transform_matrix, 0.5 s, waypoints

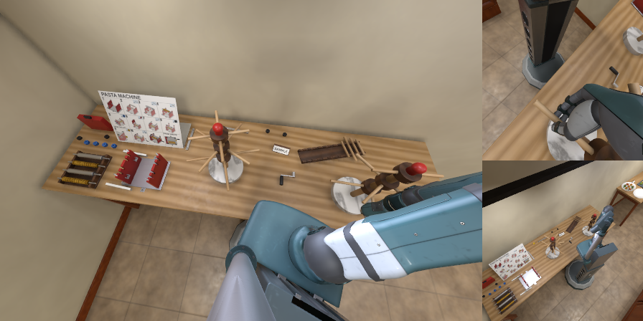R 323 -262 1008, 16 -58 -80, -21 77 -60, 6, tips 15 36 124, 24 57 125, 7 57 126. Base. Camera -6 200 1737, 38 19 -90, 45 -89 0
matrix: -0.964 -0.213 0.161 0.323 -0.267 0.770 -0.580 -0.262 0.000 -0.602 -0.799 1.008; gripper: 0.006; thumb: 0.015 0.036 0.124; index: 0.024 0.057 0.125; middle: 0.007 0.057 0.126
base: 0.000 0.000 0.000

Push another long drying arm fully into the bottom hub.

matrix: -0.953 -0.241 0.185 0.327 -0.304 0.757 -0.578 -0.266 -0.001 -0.607 -0.794 1.010; gripper: 0.000; thumb: 0.014 0.059 0.114; index: 0.021 0.045 0.120; middle: 0.006 0.045 0.119
